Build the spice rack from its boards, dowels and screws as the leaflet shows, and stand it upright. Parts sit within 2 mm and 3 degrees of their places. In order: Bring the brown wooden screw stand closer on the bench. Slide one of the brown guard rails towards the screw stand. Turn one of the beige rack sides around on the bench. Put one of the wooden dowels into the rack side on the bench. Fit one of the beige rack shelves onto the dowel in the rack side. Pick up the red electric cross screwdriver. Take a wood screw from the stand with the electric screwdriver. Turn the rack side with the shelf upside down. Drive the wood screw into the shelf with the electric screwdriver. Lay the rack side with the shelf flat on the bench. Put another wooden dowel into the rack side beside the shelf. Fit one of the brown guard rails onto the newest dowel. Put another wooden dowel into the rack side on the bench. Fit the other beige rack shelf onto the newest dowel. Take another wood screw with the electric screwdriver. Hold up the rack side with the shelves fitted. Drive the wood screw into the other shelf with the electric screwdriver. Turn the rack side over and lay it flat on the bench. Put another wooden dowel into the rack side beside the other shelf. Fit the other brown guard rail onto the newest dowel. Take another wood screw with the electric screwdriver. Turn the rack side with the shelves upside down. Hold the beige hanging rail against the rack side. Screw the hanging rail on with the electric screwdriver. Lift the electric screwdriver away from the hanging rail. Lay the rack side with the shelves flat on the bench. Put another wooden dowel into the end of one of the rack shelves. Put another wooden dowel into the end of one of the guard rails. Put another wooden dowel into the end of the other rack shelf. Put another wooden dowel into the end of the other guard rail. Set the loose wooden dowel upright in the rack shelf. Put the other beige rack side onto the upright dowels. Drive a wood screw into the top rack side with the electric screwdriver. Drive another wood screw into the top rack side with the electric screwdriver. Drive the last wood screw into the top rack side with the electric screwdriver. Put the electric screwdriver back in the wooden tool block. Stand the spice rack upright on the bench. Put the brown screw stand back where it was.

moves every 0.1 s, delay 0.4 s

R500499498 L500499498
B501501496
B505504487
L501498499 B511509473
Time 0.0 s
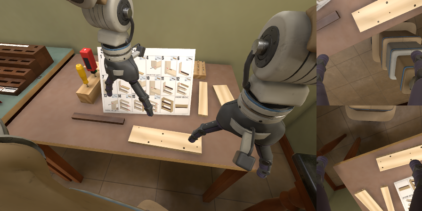C549 R537582286500600500415500552126t500426646i500574647e578498251 L480585327500600500585500448126t500575646i500426647e428500326

B517513460
B522516448
R501499500 B525519439
B528521431
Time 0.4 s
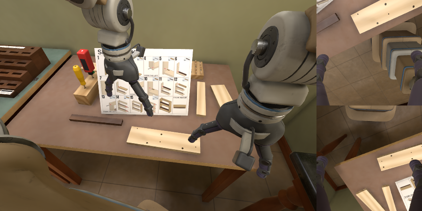C549 R537582287500600500415500552126t500426646i500574647e578499252 L481585328500600500585500448126t500575646i500426647e428500327

B530522427
B532523424
B532523423
B530521428
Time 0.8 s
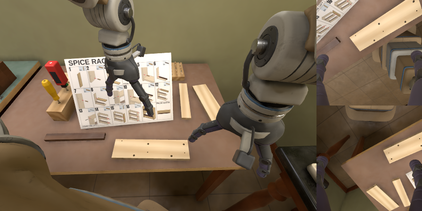C549 R538582287500600500415500552126t500426646i500574647e578498251 L481585328500600500585500448126t500575646i500426647e428500326

B528520433
B524518441
B520515451
B515512463
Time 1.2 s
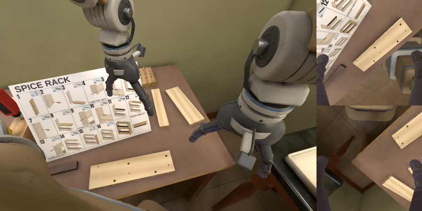C549 R538582286500600500415500552126t500426646i500574647e578498250 L481585327500600500585500448126t500575646i500426647e429500325

B510508475
B504503489
hold
hold
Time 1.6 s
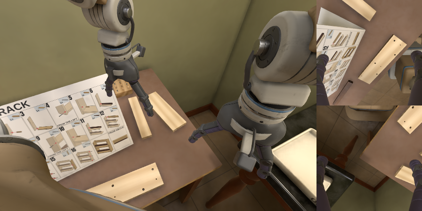C549 R537582286500600500415500552126t500426646i500574647e578498250 L481585327500600500585500448126t500575646i500426647e428500325

L500499499
hold
hold
hold
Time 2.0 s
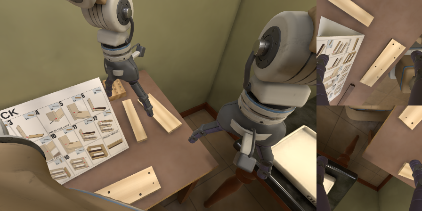C549 R537582286500600500415500552126t500426646i500574647e578498251 L481585327500600500585500448126t500575646i500426647e428500326

hold
R511496494t500510500i500490500 L496493508501501501500t500495500i500505500
R524493489t500512500i500488500 L491488521503501502500
R536491485t500511500i500489500 L486483533505501504500t500495500i500505500e500490492
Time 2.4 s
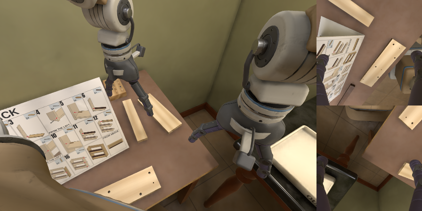C549 R537582286500600500415500552126t500426646i500574647e578498251 L480585327500600500585500448126t500575646i500426647e428500326

R543489482t500508499i500490499 L481482542506502506500t500496500i500504500e504486489
R546488480t500506500i500489500 L479490549507502506500t500496500i500504500e507493496
R546488480t500506500i500489500e530490468 L477502552507502506500i500504500e509502505
R546488481t500506500i500488500e525488464 L477516552507502506500t500499500i500501500
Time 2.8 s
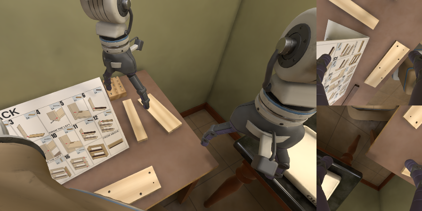C549 R546580283500600500415500552109t500437646i500562647e587497246 L477581336497600503585504447122t500570646i500431647e427498324

R546487480t500507500i500490500e524492465 L479525551507503506500t500491502i500515502
R546487480t500507500i500496500e522496466 L480528549507503506500t500499500i500501500e513522518
R547488480t500508500i500496500e516493465 L480529549507502506500t500490502i500516502
R546488481t500508500e512494467 L480530548507502506500t500504499i500493499e514527518
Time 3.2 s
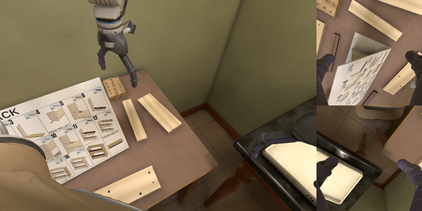C549 R566576275500600501415499552090t500444646i500550647e600493232 L467582359489599511582515445113t500566646i500436647e429498325

R544488481t500508500i500481498e511498471 L479530550507502505500t500503499e514533519
R535491485t500500499i500499500e508501480 L481529547506502505500e513537518
R525493489t500500499 L483526542506502505500e515535515
R513495494t500499500 L486520533505502504500i500499499
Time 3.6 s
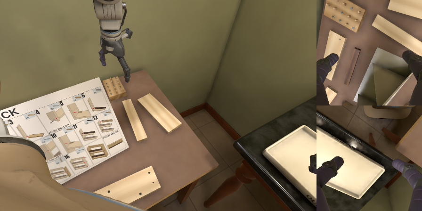C549 R586571267499600501415499552074t500454646i500544647e609491216 L459595381481596519579526444097t500559648i500445649e434508332

L490513522504501502500
L495506511503501501500
hold
hold
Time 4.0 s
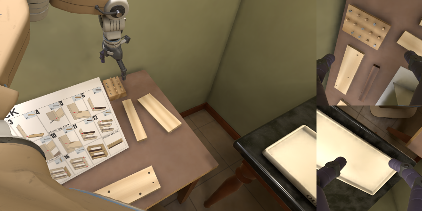C549 R597568262499600500415499552069t500456645i500541647e611491208 L451606399476594526575535444111t500564646i500436647e440521338

hold
hold
hold
R500499498 L500498498
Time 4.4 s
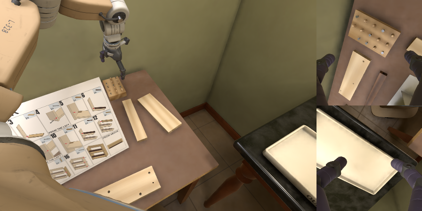C549 R597568262500600500415500552070t500456646i500543647e611491209 L450608402475593528574537444111t500564646i500436647e441523339

R500498497 L500498497
hold
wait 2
L498502500501495498500
L497505501503490496500
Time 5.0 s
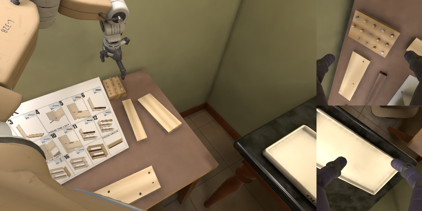C549 R597567262500600500415500552070t500456646i500543647e611491208 L450608402475593528574537444111t500564646i500436647e441523339

L495509503505484494500e497515504
L494513504506480492500e495521505
L493515506506478490500
L493516506507477490500
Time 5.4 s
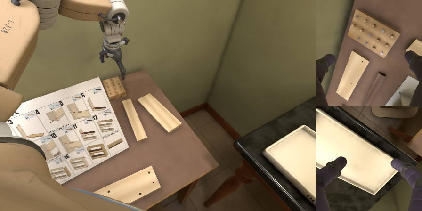C549 R597567262500600500415500552070t500456646i500543647e611491208 L450609402476593528579536451111t500564646i500436647e440524339

L493515506507476490500
L493516506507475490500
L493515506508476490500
L493515506508477490500
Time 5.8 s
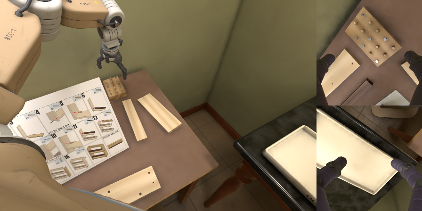C549 R597568262500600500415500552070t500456646i500543647e611491208 L447616405479593529594527481111t500564646i500436647e437532340

L493514505507478491500
L494513504506479492500
L496510503505484493500
L497506502503489495500
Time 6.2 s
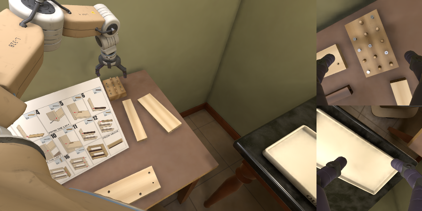C549 R597568262500600500415500552070t500456646i500543647e611491208 L444623409482593532597513519111t500564646i500436647e435538341

L498502500502494498500
hold
hold
hold
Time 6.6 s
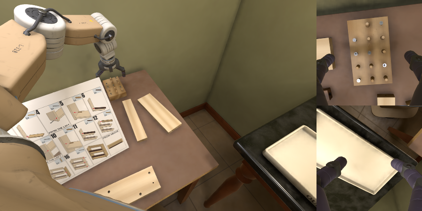C549 R597568262500600500415500552070t500456646i500543647e611491208 L442629411483593533590501543111t500564646i500436647e434543341

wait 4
L500509498
L500521498500500499500
L500526498
L500524498
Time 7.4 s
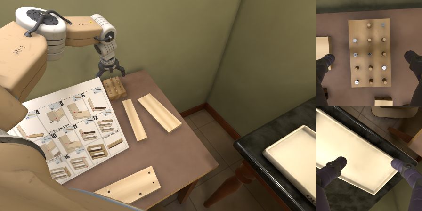C549 R597568262500600500415500552070t500456646i500543647e611491208 L442629411483593534590501544111t500564646i500436647e434543341

L500520498
L500515498
L501507498
hold
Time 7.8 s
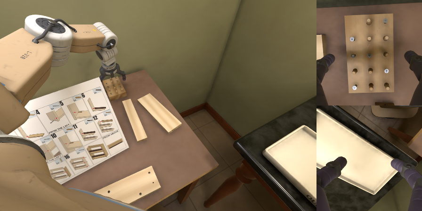C549 R597568262500600500415500552070t500456646i500543647e611491208 L442638411484593533590500545111t500564646i500436647e437550341

hold
hold
Lt500494500i500505500
hold
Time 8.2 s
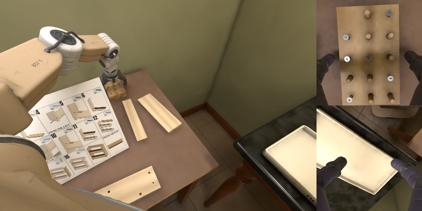C549 R597568262500600500415500552070t500456646i500543647e611491208 L442644411484593533590500545111t500564646i500436647e439554341

Li500505500
Li500505500
Lt500499500i500505500
Lt500504500i500505500
Lt500504500i500505500
Li500505500
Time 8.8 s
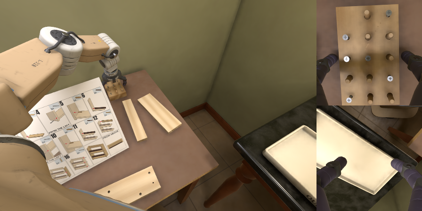C549 R597568262500600500415500552070t500456646i500543647e611491208 L442644411484593533590500545100t500559646i500442647e439554341

Li500505500
Li500501500
L500498497t500486501i500516500
Lt500469500i500539495
Lt500455494i500558482
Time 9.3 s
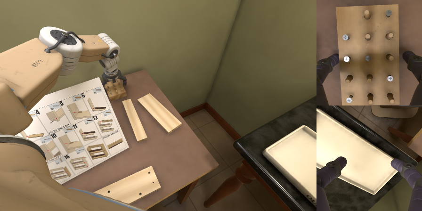C549 R597568262500600500415500552070t500456646i500543647e611491208 L442644411484593533590500545098t500562646i500448646e439554341

L500498498t500454491i500560477
Lt500452489i500562474
hold
Lt500453489
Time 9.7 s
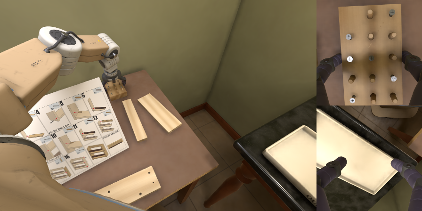C549 R597568262500600500415500552070t500456646i500543647e611491208 L442644411484593533590500545084t500554647i500454647e439554341

hold
hold
L500496498
L500494498
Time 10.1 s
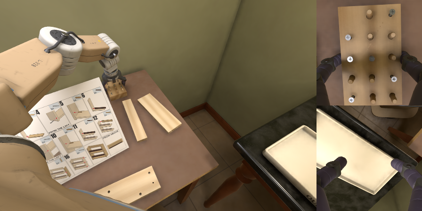C549 R597568262500600500415500552070t500456646i500543647e611491208 L442644411484593533590500545082t500553646i500454647e439554341

L500492498
L500491498
L500490498
L501489497
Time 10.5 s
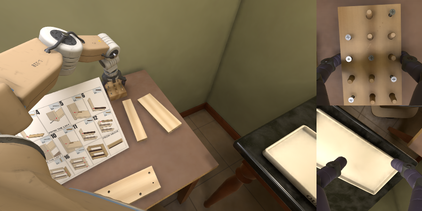C549 R597568262500600500415500552070t500456646i500543647e611491208 L442644411483593533590500544082t500552646i500454647e439553341

L501490497
L500491497
L500491498
L500491498
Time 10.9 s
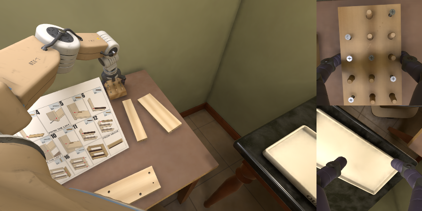C549 R597568262500600500415500552070t500456646i500543647e611491208 L442641411484593533590500545082t500552646i500454647e437551341

hold
hold
hold
L501495497
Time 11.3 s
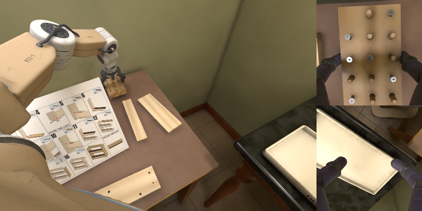C549 R597568262500600500415500552070t500456646i500543647e611491208 L442639411484593533590500545082t500552646i500454647e436549341

L502493496500501500500
L505489495
L507485493500502499500
L510480490500503499500
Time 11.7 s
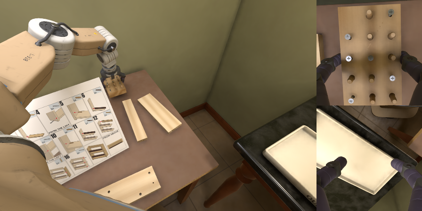C549 R597568262500600500415500552070t500456646i500543647e611491208 L442638411484593533590500544082t500552646i500453647e436549341

L513474489499504499500
L517467486498505499500
L520463484498506499500
L521461483499507499500
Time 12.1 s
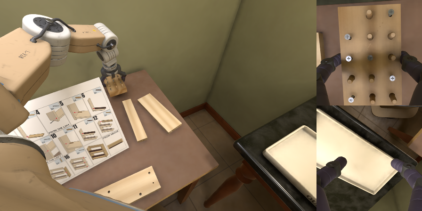C549 R597568262500600500415500552070t500456646i500543647e611491208 L444634409485593534591499542082t500552646i500453647e432545341

L522459483498507498500
L523458483498507498500
L523457482498507498500
L523458482498507499500e508471495
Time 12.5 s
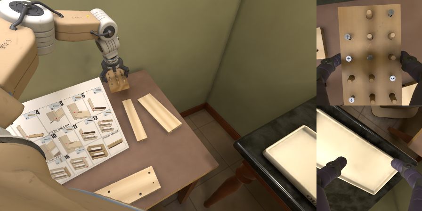C549 R597568262500600500415500552070t500456646i500543647e611491208 L452621404489594533594499535082t500552646i500453647e428536340

L523457482498507499500e511466493
L523457482498507498500e514467493
L523458482498507498500e513469491
L522458483498507498500e515470490
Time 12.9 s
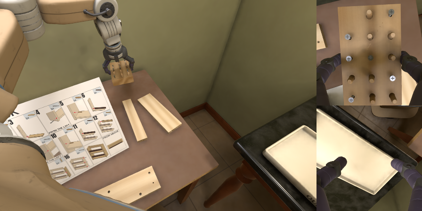C549 R597568262500600500415500552070t500456646i500543647e611491208 L461604397495595532597497525082t500552646i500453647e428526338

L522458483498507499500e516473489
L523458483498507499500e518473488
L522460484498507498500e518474487
L521461484498507498500
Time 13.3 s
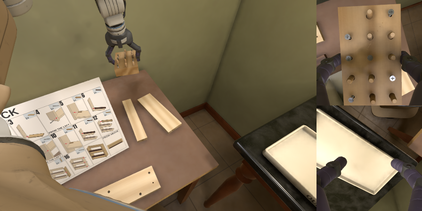C549 R597568262500600500415500552070t500456646i500543647e611491208 L471587390501595530599495514082t500552646i500453647e431512334

L519463484498506498500
L517468487499505499500e518481486
L514474489499504499500
L510479491499503499500
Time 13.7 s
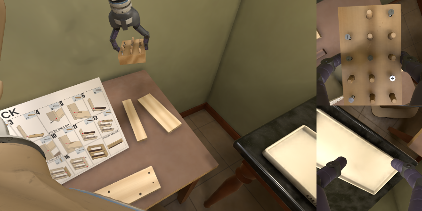C549 R597568262500600500415500552070t500456646i500543647e611491208 L480570384506596527600493504082t500552646i500453647e437501328

L507484493500503499500
L504490496500502500500
R499499499 L501494497
hold
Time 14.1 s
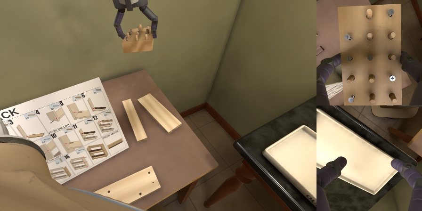C549 R597568262500600500415500552070t500456646i500543647e611491209 L487558379509597524600491497082t500552646i500453647e442494323

hold
L500498498
hold
hold
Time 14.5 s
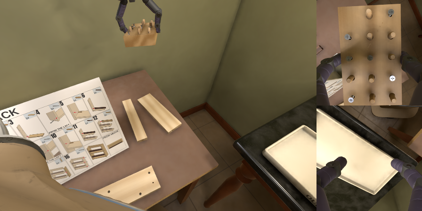C549 R597568262500600500415500552070t500456646i500543647e611491209 L489555378510597524599491495082t500552646i500453647e444493322

hold
L499498499
L498499499
hold
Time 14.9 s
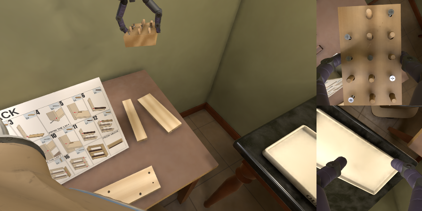C549 R597568262500600500415500552070t500456646i500543647e611491209 L489555378510597524599491495082t500552646i500453647e444493322

hold
hold
B499501502
B496505510
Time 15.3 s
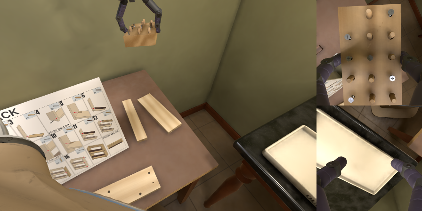C549 R597568262500600500415500552070t500456646i500543647e611491209 L489555378510597524599491495082t500552646i500453647e444493322

B490510521
B484516532
B480521542
B476525552
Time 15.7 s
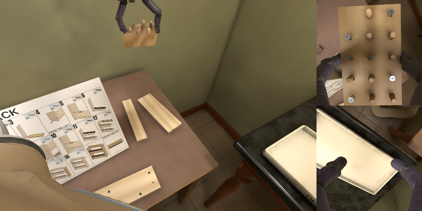C549 R597568262500600500415500552070t500456646i500543647e610491209 L489555378510597524599491495082t500552646i500453647e442493322

L499499499 B471528560
B467531567
B464535574
B463536577
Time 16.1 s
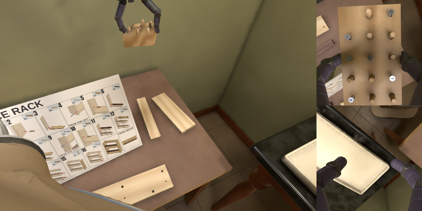C549 R597568262500600500415500552070t500456646i500543647e609491210 L488555378510597524599491495082t500552646i500453647e438493320

B462537578
B461537579
B461537580
B462536578
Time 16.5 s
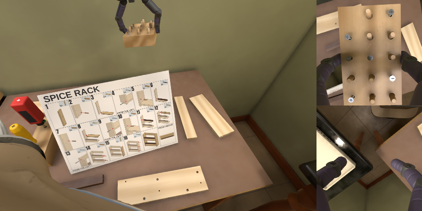C549 R597568262500600500415500552070t500456646i500543647e609491211 L489555377510597524599491495082t500552646i500453647e437493319

B464534573
B467532567
B472528559
B476524550
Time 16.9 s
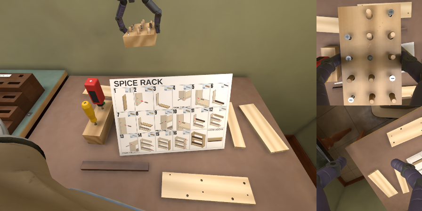C549 R597568262500600500415500552070t500456646i500543647e609491211 L489555377510597524599491495082t500552646i500453647e438493320

B480520542
B486515530
B491510520
B496504509
